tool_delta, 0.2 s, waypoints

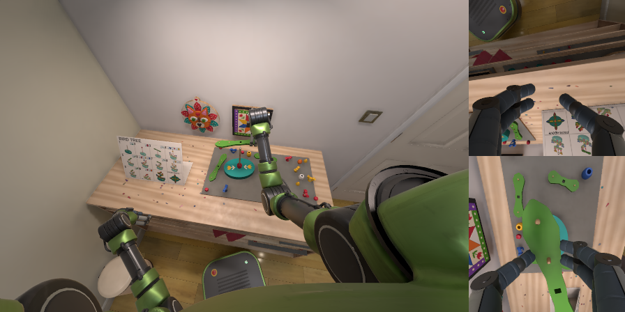R 107 651 598, 0 100 0, -10 0 -100, 32, tips 0 -24 145, 12 25 146, -12 25 146. L -455 810 231, 15 94 31, -91 0 42, 34, tips 0 26 146, 12 -25 146, -12 -25 146. Base. Camera 963, 0 80 60, 100 0 0

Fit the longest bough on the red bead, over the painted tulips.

R498500520500501500485t500521492i500481493m500482494 L500500500500500500501t500500500i500500500m500500500 B500500500
